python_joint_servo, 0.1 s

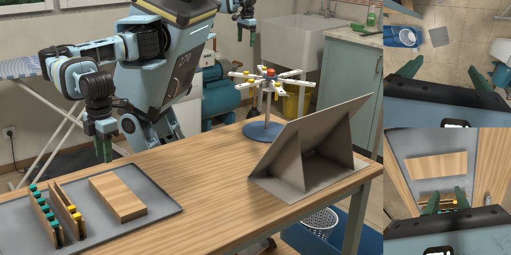R joints 115 121 -92 97 -92 93 -89, 174 -702 191, 0 0 -100, 91 -41 0, 37. L joints 112 129 -81 132 -84 99 -126, 162 539 239, 0 0 -100, -77 64 0, 110. Torso joints 460. Base. Camera 856 -1549 770, -39 82 -42, 90 43 0
right.servo_j([2.008, 2.103, -1.604, 1.700, -1.609, 1.618, -1.553])
right.gripper.move(0.037)
left.servo_j([1.954, 2.256, -1.409, 2.312, -1.459, 1.724, -2.205])
left.gripper.move(0.110)
torso.move(0.460)
base.move(0.000, 0.000, 0.000)

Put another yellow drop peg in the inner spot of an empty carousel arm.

right.servo_j([2.008, 2.055, -1.654, 1.452, -1.617, 1.553, -1.694])
right.gripper.move(0.032)
left.servo_j([1.954, 2.256, -1.406, 2.312, -1.458, 1.725, -2.205])
torso.move(0.459)
